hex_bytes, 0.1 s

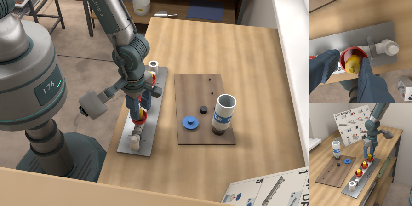R -59 699 570, 0 100 0, -63 0 -78, 37. Base. Camera 795, 0 75 66, 100 0 0

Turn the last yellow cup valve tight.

7FF80080080280B807FFF800800800
